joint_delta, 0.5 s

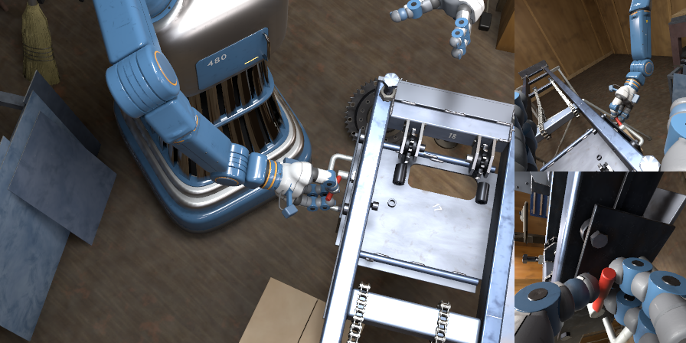R joints 10 68 3 101 119 45 -17, 560 6 774, 55 74 -38, -6 -42 -90, 4, tips 0 -12 112, 16 16 117, -16 14 116. L joints 39 34 2 96 57 89 -69, 460 270 1028, 26 -96 -8, -92 -22 -32, 115, tips 0 72 116, 15 -71 117, -15 -71 117. Torso joints 137. Camera 1036 -432 2314, -35 20 -92, 51 86 -1

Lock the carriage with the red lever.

R437466456566596565242496t500505497i500488493m500491495 L501499500502500500499500
